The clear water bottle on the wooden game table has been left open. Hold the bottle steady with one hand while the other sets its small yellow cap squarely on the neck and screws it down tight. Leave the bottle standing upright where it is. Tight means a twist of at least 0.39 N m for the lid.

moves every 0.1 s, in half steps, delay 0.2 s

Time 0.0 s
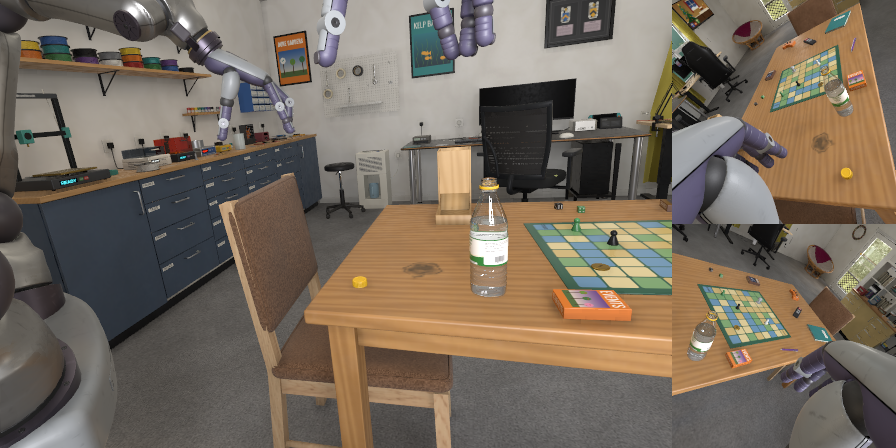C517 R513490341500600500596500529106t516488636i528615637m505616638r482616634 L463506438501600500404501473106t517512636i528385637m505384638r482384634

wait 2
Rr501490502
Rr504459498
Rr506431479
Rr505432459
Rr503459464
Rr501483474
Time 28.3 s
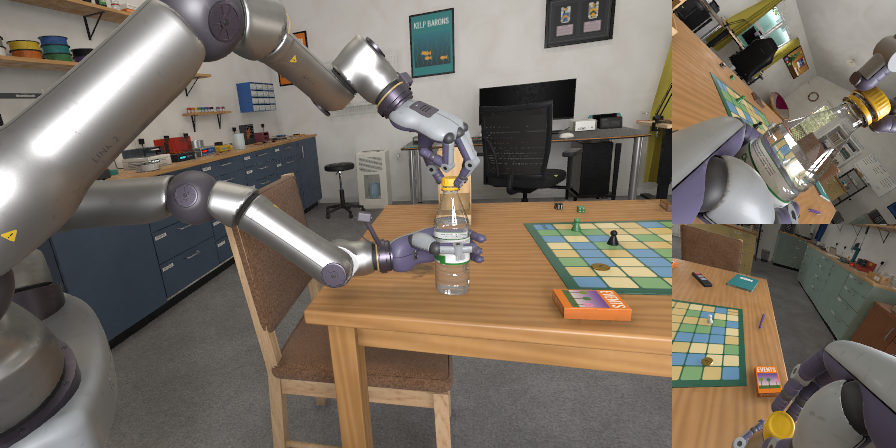C517 R547535420523595519562500421024t517531637i524571638m505571638r489528571 L555564410573495432432500427008t517457633i525427636m505440634r487431632

R496504502500538502500 Li502504500r499503499
R498502502500526502500 Lt501485495i502504500r499503499
R498502502500516502500t501514497i499492498m500494498 L500504502i502505500r499503500
R498502500500510500500t500505499i500497499m500498499 Li502506499r499502500
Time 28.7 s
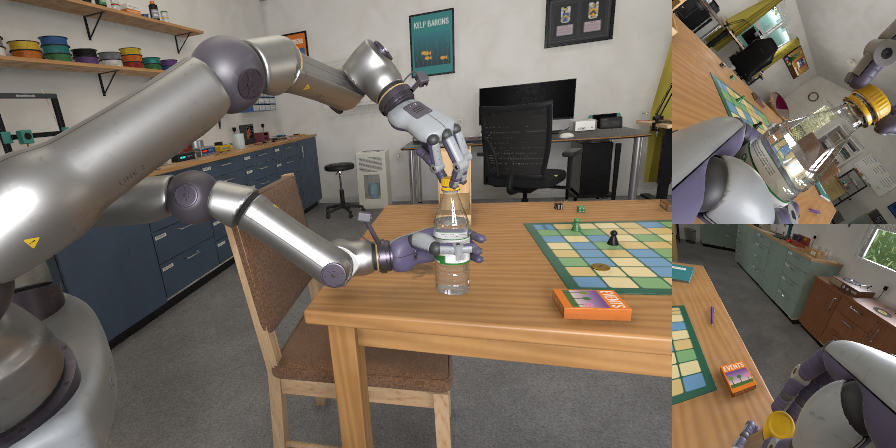C517 R547535420527596511536500407024t517531637i524571638m506571638r489528571 L555564410573495432432500427008t517457633i525426636m506440634r487431632

R498500500500502500500t500499500i500501500m500501500 Li502506499r499502500
R500500500500494500500t500499500i500501500m500502500 L500504500498500500500i502505499r499502499
R500500500500488500500t500498500i500502500m500502500 Li502505499r499503499
R500500498500480500500t500498500i500502500m500502500 Li502505499r499503499
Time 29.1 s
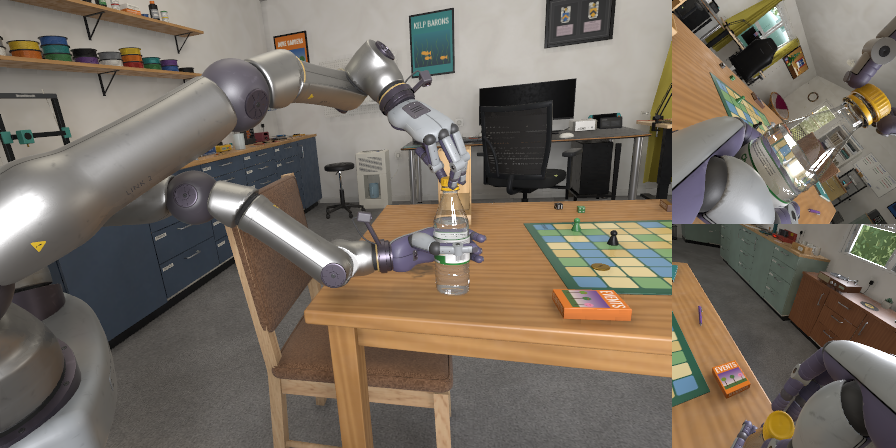C517 R547535420528596510534500406027t517529637i524573638m505573638r489528571 L555564410573494432432500427008t517458633i525426636m506440634r487431632

R502500498500472500500t500495500i501507500m500505500r500500503 Li502505499r499503499
R502500498500460500500t500493500i501509500m500508500r500501509 Li502505499r499503499
R502500498500448500500i501507500r500501512 Li502504499r499502499
R502500496500442502500i500503500r500502512 Li502504499r499502500
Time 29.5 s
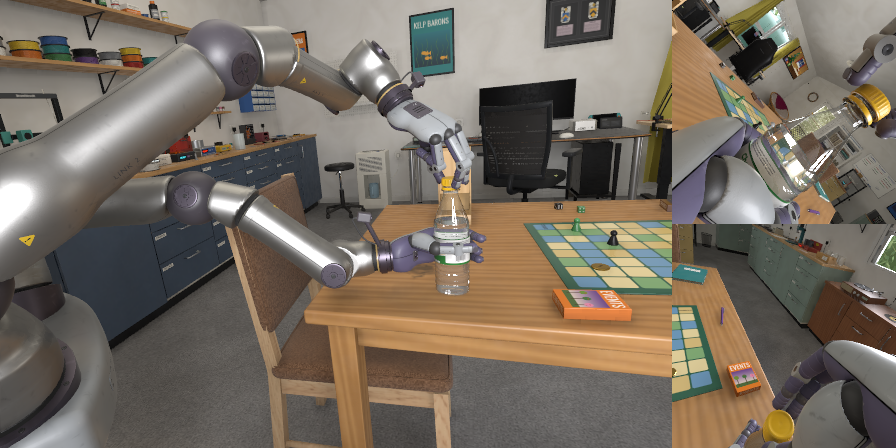C517 R547535420525596515553500415038t517524637i525579638m506578638r489528574 L555564410573494432432500427008t517458633i525427635m505440634r487432632

R502500498500442502500r500502508 Li502504500r499502500
R502500498502442500500r500501505 Li502505500r499502500
R502500498502442500500r500501503 Li502505500r499503499
R502500498502442500500 Li502506499r499503499
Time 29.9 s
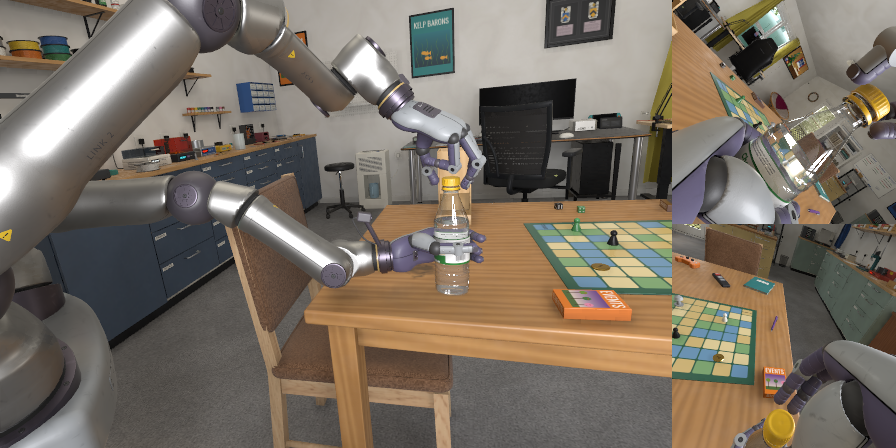C517 R547535420516596524584500446045t517521637i525582638m505582638r489530586 L555564410573494432432500427008t517458633i525426636m505440634r487431632

R504500500502442500500 Li502506499r499503499
R504500498500442500500 Li502506499r499502500
R504500498500444500500 L500504502i502505499r499502500
R504500498502446500500 Li502505499r499502499
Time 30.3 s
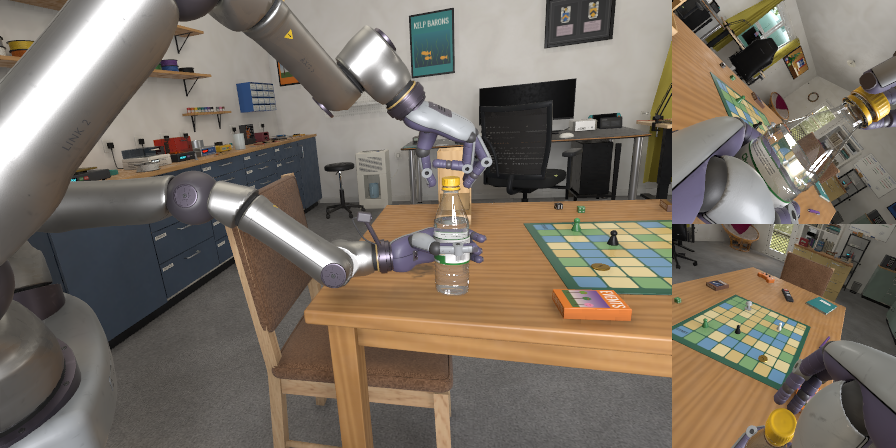C517 R546536420503596528599500487045t517521637i525582638m506582638r489531588 L555564410573494432432500427008t517458633i525426636m506440634r487432632

R504500500502450500500 Li502505499r499502499
R504500500500454500500 Li502505499r499502499
R504502498498456500500 Li502505500r499502500
R504502498498454500500 Li502505500r499502500
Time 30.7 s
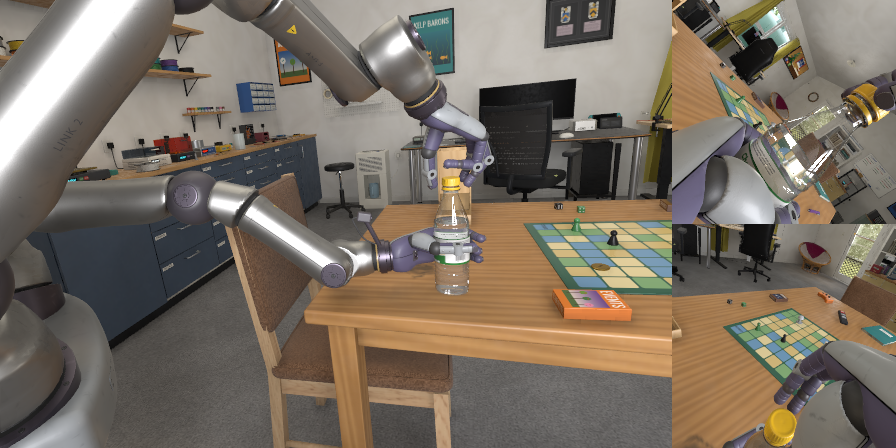C517 R547536420492596528597500525045t517521637i525582638m506582638r489531588 L555564410573494432432500427008t517458633i525427635m505440634r487432632

R502502502500450500500 Li502505499r499502500
R500504504500446500500 Li502506499r499502499
R500502502500444500500 Li502506499r499502499
R500500504500442502500t500503500i500496500m500498500 Li502505499r499502499
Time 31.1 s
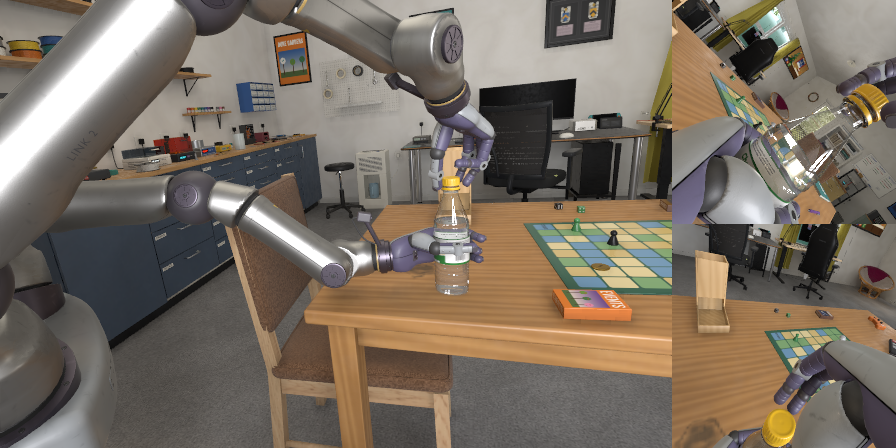C517 R547536420483596523581500558045t517521637i525582638m505582638r489531588 L555564410573495432432500427008t517458633i525427636m505440634r487432632

R498502502500452502500t500506500i499493500m500495500 Li502505499r499502500
R498502502500464502500i499493500 Li502505499r499502500
R500502500500476500500t500505500i499493499m500495500 Li502505499r499502500
R500504500500484500500t500505500i499493499m500495500 Lt501486495i502505499r499503499
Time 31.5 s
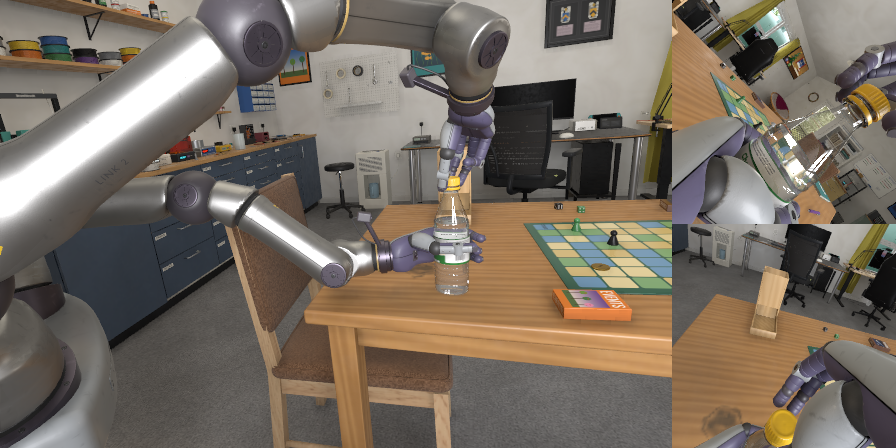C517 R547536420476596516555500583035t517526637i525576638m506578638r489531588 L555564410573494432432500427008t517458633i525427635m505440634r487432632

R500502500500492502500t500505500i499494500m500495500 Li502504500r499502499
Rt500505500i500495500m500495500 Li502504500r499502499
Rt500501500i500499500m500499500 Li502504499r499502499
R500500498500500500500t500508498i500497499m500498499r500499499 Li502506499r499502500
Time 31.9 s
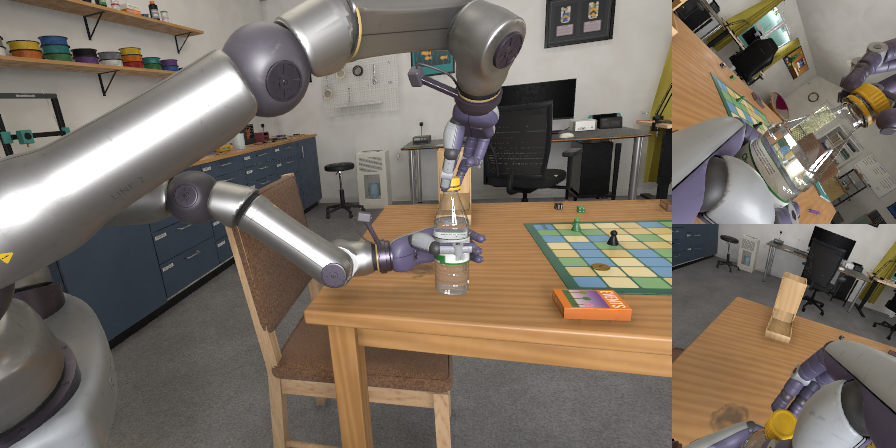C517 R547536420475596514549500587026t517529637i524570638m505573638r489531588 L555564410573494432432500427008t517458633i525426636m506440634r487432632

Rt501515496i500494498m500494498r500498495 Li502505499r499502500
Rt501520494i499490497m500491496 Li502505499r499502500
R502500500500504500500t501518494r500499495 Li502505499r499503499
R502500500500512500500t501519494i499489496m500490496r500499495 Li502505499r499503499
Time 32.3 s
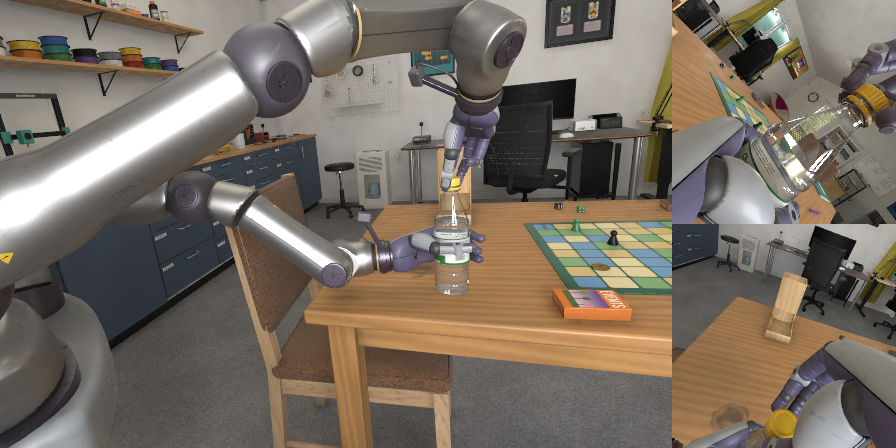C517 R547536420474596514549500587024t517531637i524570638m506573638r489529584 L555564410573494432432500427008t517457633i525427635m506440634r487432632

R502500498500520500500t501518495i499489497r500499495 Li502505500r499503499
R500500498500526500500r500499495 Li502505500r499502500
R500500498500540500500r500499495 Li502505499r499502500
R500502498500552500500r500499495 Li502506499r499501500
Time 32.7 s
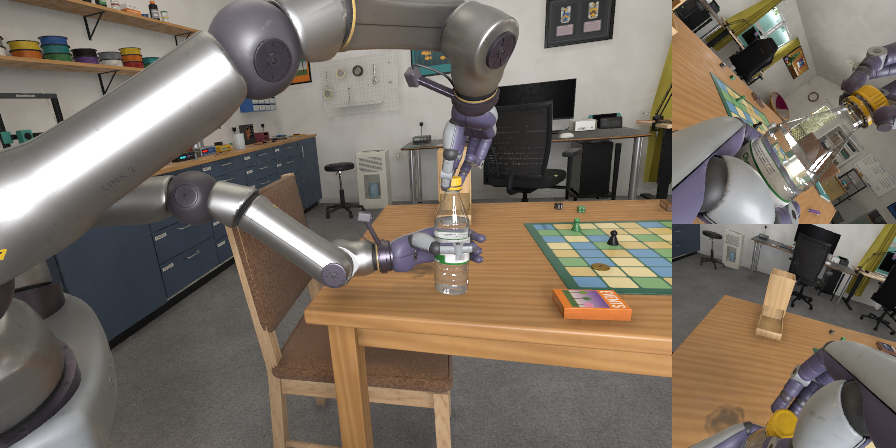C517 R547536420476596518561500580023t517531637i524569638m505572638r489528578 L555564410573495432431500427008t517457633i525426636m506440634r487433632

R498502496498556498500r500500495 Li502506499r498500500
R498502498498554498500 Li502505499r498501500
R498500500500552500500r500501497 Li502505499r499501499
R498500500500548500500 Li502505499r499503499
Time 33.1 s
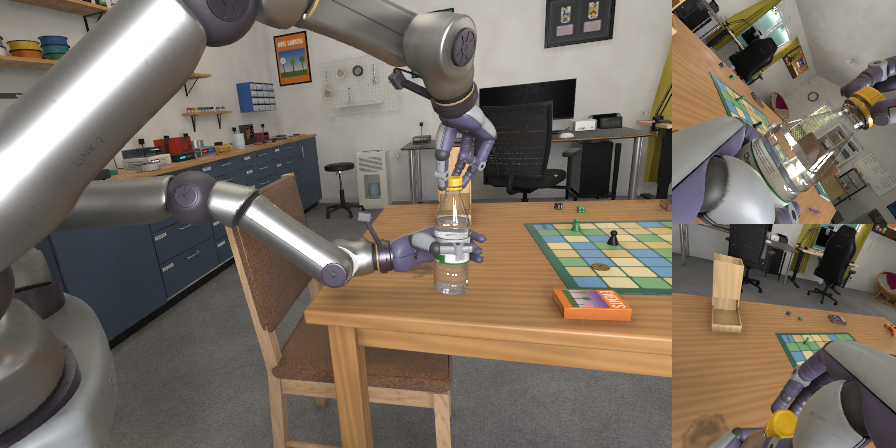C517 R547536420485596525587500549023t516531637i524569638m505572638r489528572 L555564410573495432431500427008t517457633i525426636m506440634r487432632

R498500500500546500500 Li502505499r499503499
R498502500500546500500 Li502505499r499502500
R498500500500550498500 Li502504500r499502500
R498500500500556498500 Li502504500r499502500
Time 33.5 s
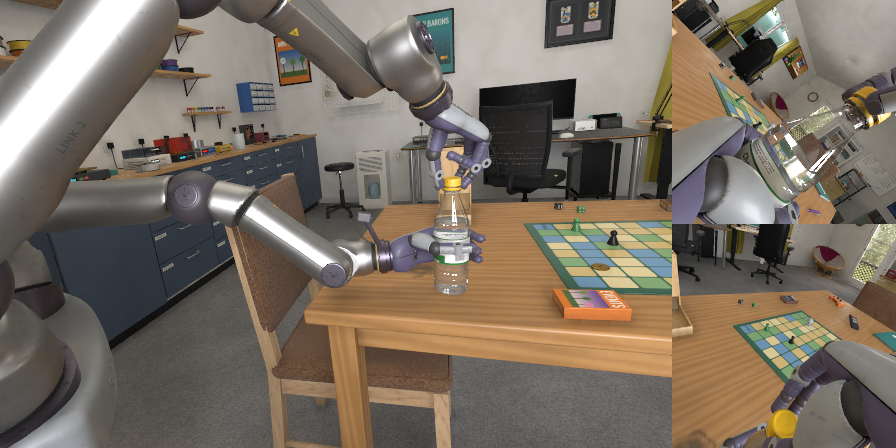C517 R547537420494596529599501517023t516531637i524569638m506573638r489528571 L555564410573495432432500427008t517457633i524427635m505440634r487432632

R500500500500558498500 Li502504500r499503499
R500500500500558500500 Li502505499r499502499
R498500500500558500500 Li502505499r499502499
R498500502500558500500t502516496i499491497m500491497 Li502505499r499502500
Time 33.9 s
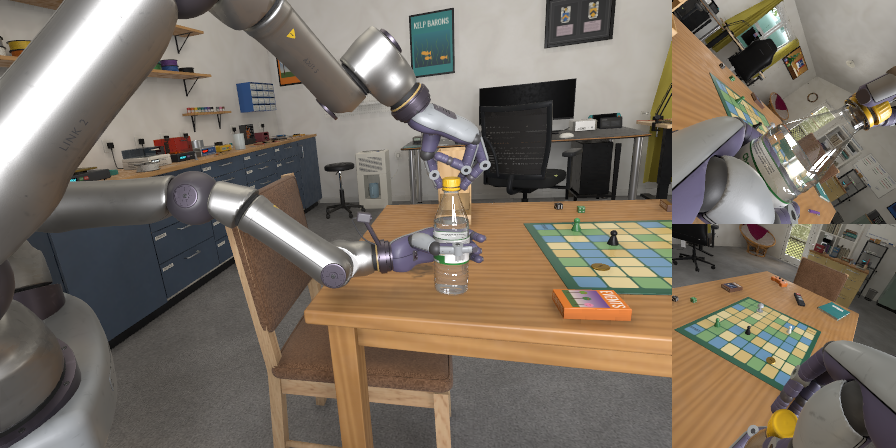C517 R547537420507596528597500474023t516531637i524569638m505573638r489528571 L555564410573495432432500427008t517458633i525426636m505440634r487432632

R496500502500558500500t502513497i499493498m500493498 Li502505499r499502500
R496500502500558500500 Li502504499r499502500
R498500502500558500500 Li502504499r499503499
R498500502498556500500 Li502504500r499503499
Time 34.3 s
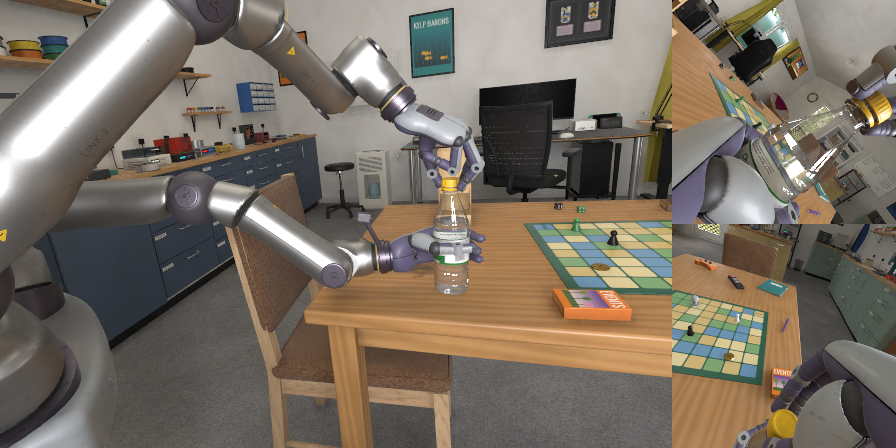C517 R547537420519596523576500435024t517531637i524569638m506573638r489528571 L555564410573494432432500427008t517458633i524427635m505440634r487432632

R498500502498556500500 Li502504500r499503499
R498500500500546500500 Lt502483494i501507499m500507498r499502499
R498500502500534500500 Li501508498r499502499
R498500500498524500500 Li501508499r499502500
